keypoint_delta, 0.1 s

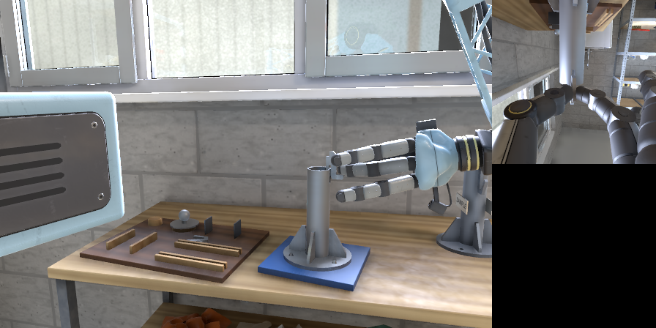R 192 140 708, -92 17 34, -35 -2 -94, 0, tips 0 -12 175, 30 99 175, 0 10 177, -30 103 173. Camera 340, 0 18 98, 100 2 0

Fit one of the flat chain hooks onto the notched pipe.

R499502495501496503500496503t500518491i500500500m500471484r500505496
